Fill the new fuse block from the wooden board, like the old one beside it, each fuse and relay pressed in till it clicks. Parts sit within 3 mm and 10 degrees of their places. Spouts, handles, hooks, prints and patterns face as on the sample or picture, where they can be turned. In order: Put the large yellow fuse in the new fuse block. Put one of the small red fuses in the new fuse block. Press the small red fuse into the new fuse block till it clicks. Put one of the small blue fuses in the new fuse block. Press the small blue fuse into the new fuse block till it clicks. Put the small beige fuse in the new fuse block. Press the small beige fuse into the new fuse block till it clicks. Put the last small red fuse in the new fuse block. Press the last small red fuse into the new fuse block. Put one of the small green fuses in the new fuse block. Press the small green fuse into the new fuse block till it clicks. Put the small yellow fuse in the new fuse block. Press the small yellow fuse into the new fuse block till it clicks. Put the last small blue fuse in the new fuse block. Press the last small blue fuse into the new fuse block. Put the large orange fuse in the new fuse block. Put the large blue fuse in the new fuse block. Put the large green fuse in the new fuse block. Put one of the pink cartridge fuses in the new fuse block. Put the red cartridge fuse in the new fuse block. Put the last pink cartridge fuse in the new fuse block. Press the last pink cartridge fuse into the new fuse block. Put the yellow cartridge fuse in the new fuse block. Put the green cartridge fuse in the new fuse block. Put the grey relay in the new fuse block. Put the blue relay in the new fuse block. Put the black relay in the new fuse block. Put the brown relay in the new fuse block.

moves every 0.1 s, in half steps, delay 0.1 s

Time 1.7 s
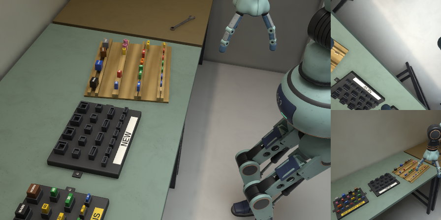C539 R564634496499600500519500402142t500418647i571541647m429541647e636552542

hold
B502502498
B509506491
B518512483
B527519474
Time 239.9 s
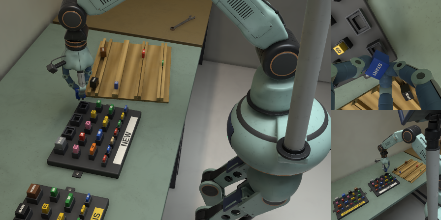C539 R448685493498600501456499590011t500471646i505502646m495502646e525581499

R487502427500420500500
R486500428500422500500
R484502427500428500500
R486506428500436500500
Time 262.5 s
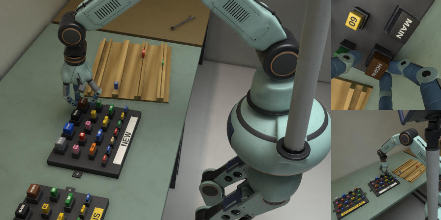C539 R447696492498600502401498517031t500455645i511506646m489506647e521586498

Rt500508501
Rt500503501
hold
Rt500499500
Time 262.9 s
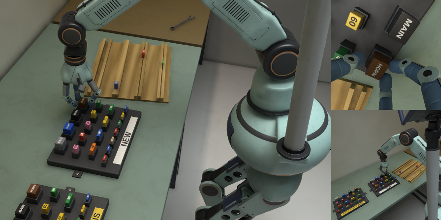C539 R447696492498600502401498517028t500461647i512506647m488506647e521586498

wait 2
R500498500t500501500i521513500m479512500
R500492500t500490500i531518500m469518500
R500478500t500478500i539523500m461523500
R501466496t500467500i538522499m462522499
R508454486t500469501i534519499m466520499
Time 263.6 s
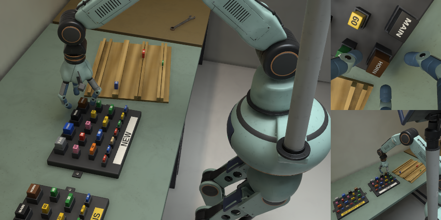C539 R447693493498600502401498517074t500452647i537522648m463521648e522585498

R516450474t500476500
R520452461t500488499
R526462456t500494498
R527466448t500498499
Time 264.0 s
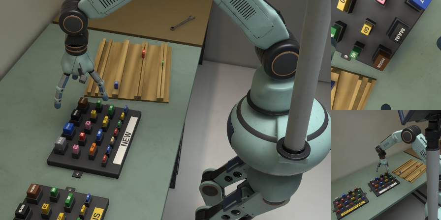C539 R451682486498600502401498517142t500419647i571541647m429541647e529578495

R529472447
R530476446
R530478446500500500500
R531480444
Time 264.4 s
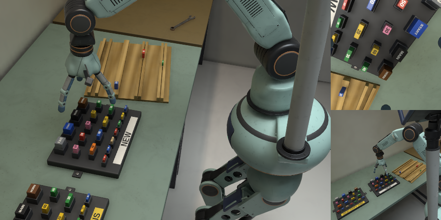C539 R456677476498600502401498517142t500418646i572541647m428541647e533574492

R531482444
R531484444
R531486444
R531488444
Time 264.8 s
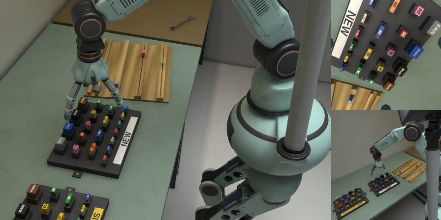C539 R464672462498600502401497517142t500418646i571541647m428541647e539570487

R528488444
R529488447
R527490451
R522494460
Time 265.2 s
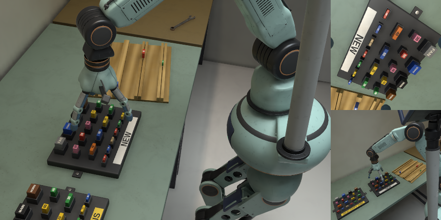C539 R471669450498600502401497517142t500418646i572541647m428541647e543569484

R515496473
R510498484
R504498493
hold
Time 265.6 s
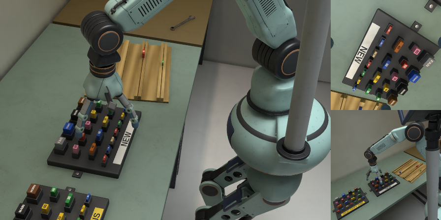C539 R474669444498600502401497517142t500418646i572541647m428541647e544568482

hold
hold
hold
hold
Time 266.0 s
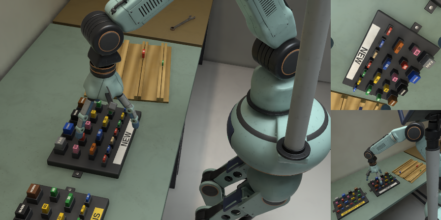C539 R474668444498600502401498517142t500418646i572541647m428541647e544568482

hold
hold
hold
hold
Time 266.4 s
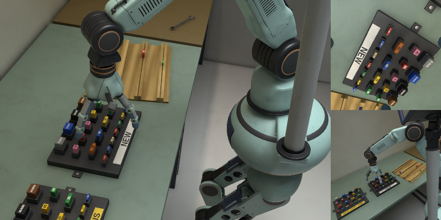C539 R474668444498600502401498517142t500418646i572541647m428541647e544568482

done
